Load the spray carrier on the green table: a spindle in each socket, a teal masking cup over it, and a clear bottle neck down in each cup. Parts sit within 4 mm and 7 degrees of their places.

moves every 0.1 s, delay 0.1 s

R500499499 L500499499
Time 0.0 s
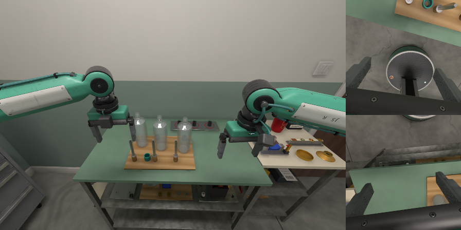C533 R553588326500600499400500493110e640546295 L449583339500600499600500506110e368539296

R500497499 L500497499
R500490499e499491501 L500490499e501492501
R499481499e499483501 L500481499e501483501
R499474499e499478502 L500474498e501478501
R500474498e499478502 L499474498e501478501
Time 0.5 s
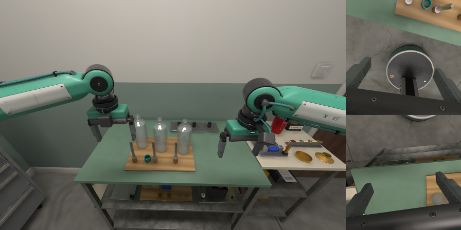C533 R553587326500600499400500493110e640547295 L450581339500600499600500506110e368540296

R500475499e499477501 L499475499e501477501
R500477499e499478501 L500478500e501479501
R500479499e499480501 L500480499e501481501
R500482498e499482501 L500482499e500482501
R499488498e500485501 L499488498e500485501
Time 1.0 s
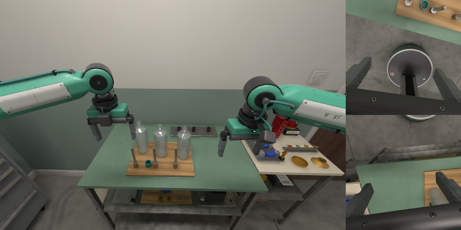C533 R553586326500600499400500493110e640546295 L450581339500600499600500506110e368540296

hold
L500499499
hold
hold
hold
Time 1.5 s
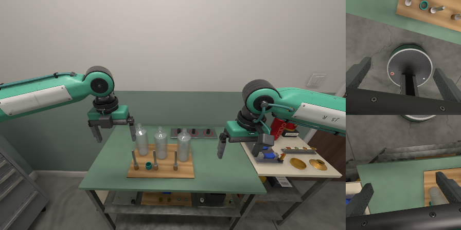C533 R553588326500600499400500493110e640546295 L450583339500600499600500506110e368539296

B503500503
R500499499 B512499512
B525499525
B537499536
B544499542
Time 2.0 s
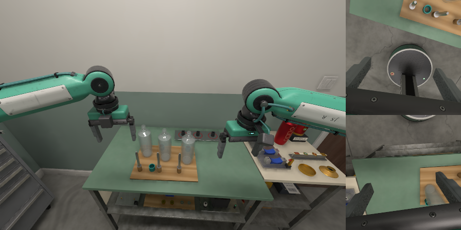C532 R553588327499600500400499493110e641546293 L449582340500600500600500506110e369539298

B545498543
B539498538
B528499528
B513500514
hold
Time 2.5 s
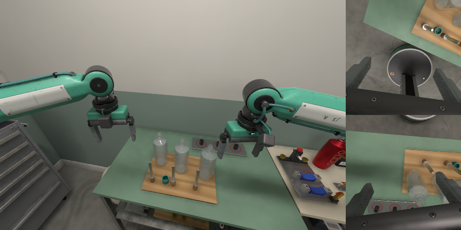C533 R553588325500600499400500493110e641546291 L450583338500600499600500506110e369539294

hold
hold
hold
hold
hold
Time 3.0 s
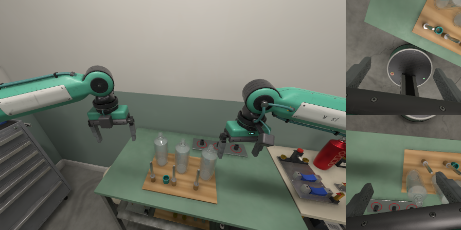C533 R553588326500600499400500493110e640546295 L450582339500600499600500506110e368539296

hold
hold
hold
hold
L495495499
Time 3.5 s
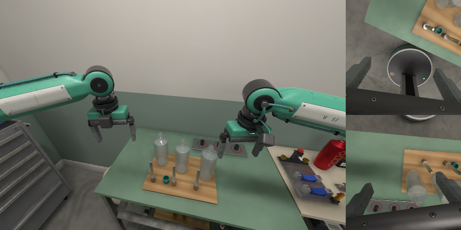C533 R553588326500600499400500493110e640546295 L450582339500600499600500506110e368539296

L488488498
L480479497
L473473496
L467467497
L464464497
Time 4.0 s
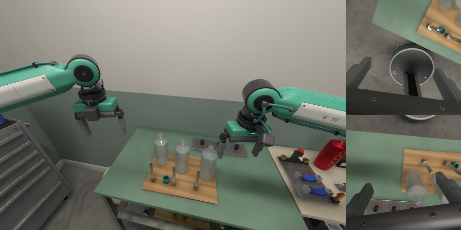C533 R553588326500600499400500493110e640546295 L440573338500600499600500506110e364538291

L466466497e488488480
L471470497e491482480
L479477497e495484485
L486484497
L493492499
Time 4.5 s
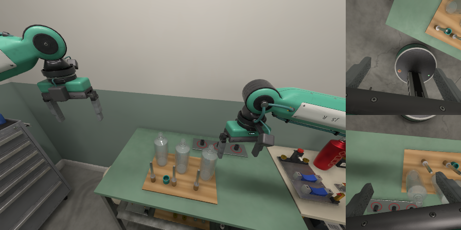C533 R553588326500600499400500493110e641546295 L426558337500600499600500506110e358531281

hold
hold
hold
L500499498
L500499498
L500499497
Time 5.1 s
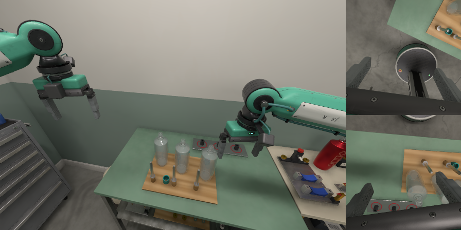C533 R553588326500600499400500493110e641546295 L425557337500600499600500506110e358531280

L500498497
hold
hold
hold
hold
R498500497499500501500
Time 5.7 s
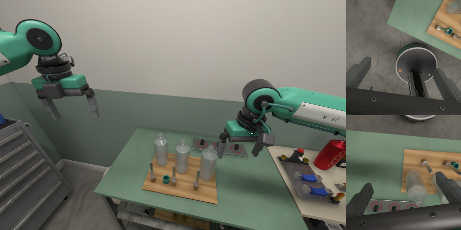C533 R553588326500600499400500493110e641546295 L425557337500600499600500506110e357530279

R493500495498500503500
R487501493497500506500e498499502
R482501491495500508500e499498502
R477501488494500511500e498498502
R472499485492501513500e498499503
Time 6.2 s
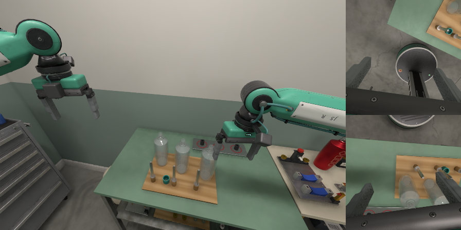C533 R547589323490599493401490494110e640546295 L425557337500600499600500506110e357530279

R467497482490502516500e498500503
R463495480488503518500e496499504
R460491479487505519500e497500504
R457486480485507521500e496498504
R454481481483509523500e496498504
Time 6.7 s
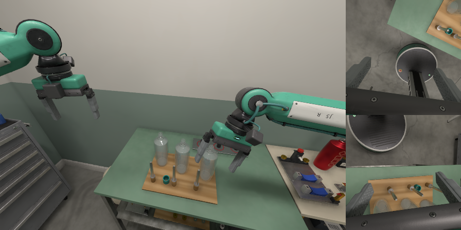C533 R529586314461589476408461505110e639545297 L425557337500600499600500506110e357530279

R453476485481512523500e496499505
R454471489480515523500e495499505
R456466496478517523500e496500505
R457464504476520523500e496498505
R461464515475524522500e495498505
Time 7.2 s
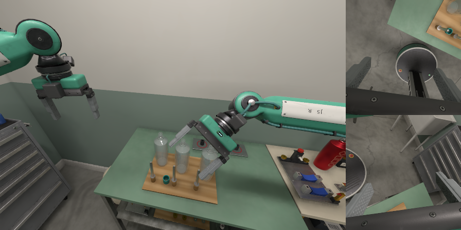C533 R505572309424554465435438544110e637543299 L425557337500600499600500506110e358531279

R466466525474527520500e495499505
R473471535473529517500e495499505
R479478545472532515500e494500506
R485483553471534513500e493499507
R491487557470534511500e492498508
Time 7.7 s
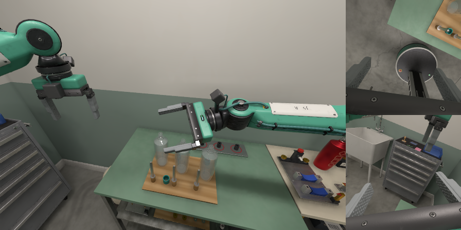C533 R490558327401516496489459590110e634542302 L425557337500600499600500506110e358531279

R498492559469535509500e490499509
R504501557469535506500e491498509
R511510552469535503500e490497509
R517522546468534500500e490497509
R522532537469533498500e490497509
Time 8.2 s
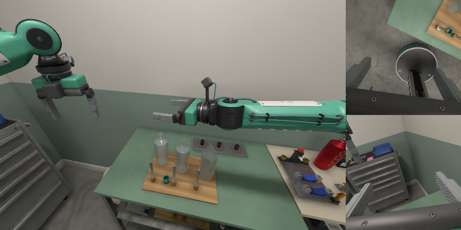C533 R491559356414519547549512586110e629539305 L425557337500600499600500506110e358530279

R526538527470531495500e489498509
R529542516470529492500e488497509
R530543505471527490500e488497509
R531541496473524489500e490496507
R531538488475521488500e489497507
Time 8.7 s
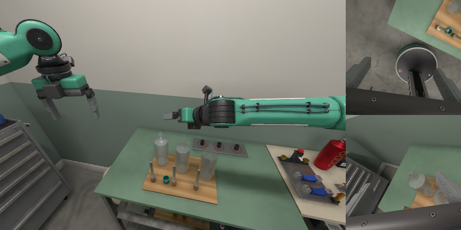C533 R505580366450558564586536535110e625538309 L425557337500600499600500506110e358530279

R530533482477519487500e492496506
R528528477478517487500e490498507
R526523475480514487500e491498506
R524518475482512488500e492498505
R521514475485510489500e493499505
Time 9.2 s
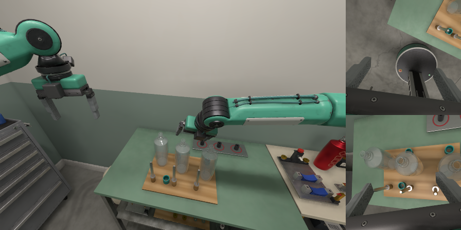C533 R520595356484588545598520495110e621537312 L425557337500600499600500506110e358530279

R518509477487507490500e494499504
R515506480489505491500e494499504
R512504485491505493500e496500503
R508502489494504495500
R505501493497502497500
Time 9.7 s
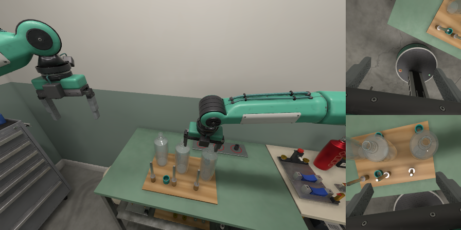C533 R528600346503596527598502480110e618536314 L425557337500600499600500506110e358530279

hold
hold
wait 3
R501499498
hold
hold
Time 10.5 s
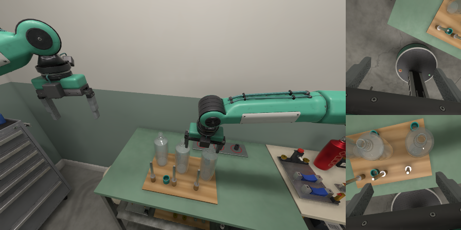C533 R529600345505596526598500480110e618536314 L425557337500600499600500506110e358530279

hold
R500504499499500500460
R501511499499500500460
R501520499500500500460
R502527498500500500468
R503535498
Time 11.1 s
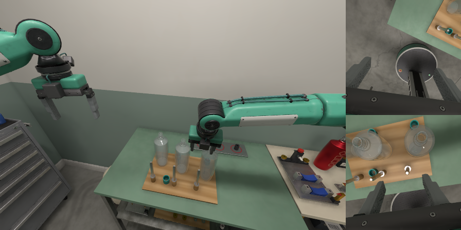C533 R529604345505597525598500479057e618538314 L425557337500600499600500506110e358530279

R504540498
R503543498e499520505
R503543498
R501542499
R501541499
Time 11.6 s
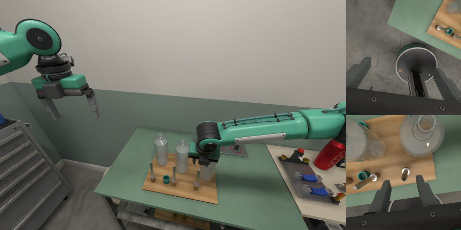C533 R531625344505597525598500480044e617548317 L425557337500600499600500506110e358530279

R501535499
R501529499
R500520499
R500513499
R500505499
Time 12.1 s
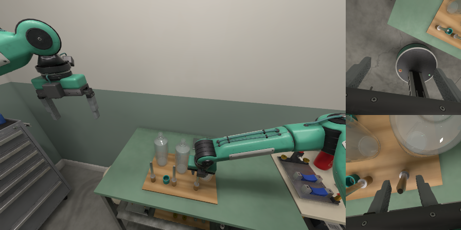C533 R531642344505597525598500480044e616558319 L425557337500600499600500506110e358530279

hold
hold
R501499499
R501499499500500500460
R499499499500500500460
R498499499500500500460
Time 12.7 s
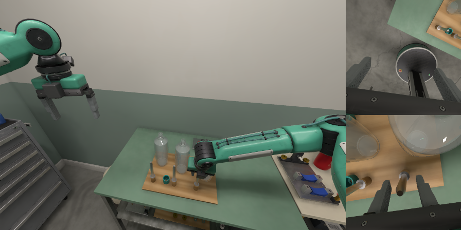C533 R531644344505597525598500480033e615559319 L425557337500600499600500506110e358530279

R499500500500500500477
R500499499
R500492499
R500483499
R501470499e504481497
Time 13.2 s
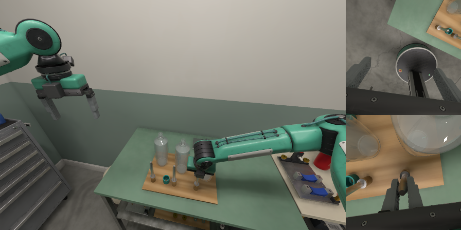C533 R530642344506597525598500480014e615559319 L425557337500600499600500506110e358530279

R504460498
R518457495
R533460493
R546468494
R552474497
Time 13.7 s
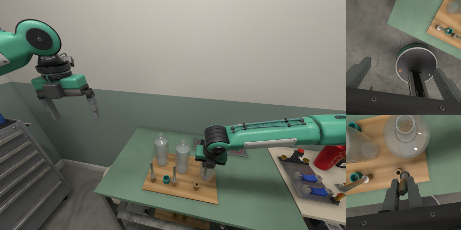C533 R539623342505597525598500480014e624549312 L425557337500600499600500506110e358530279

R553481505e539496459
R552484514e532498462
R549489524e523502470
R545493531e515503479
R541497538501500499500
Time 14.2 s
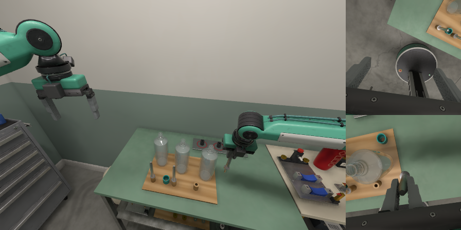C533 R565615350505597524598500480014e643547292 L425557337500600499600500506110e357531279

R539500542
R536504543
R533506545
R532509545
R531510545e490503515
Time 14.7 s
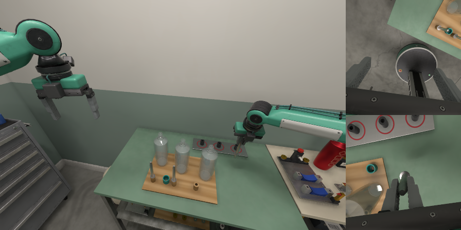C533 R585618372505597524598500480014e645550289 L425557337500600499600500506110e357530279

R531513545e486503520
R529514545
R529515545
R528516544
R525516540501500499500
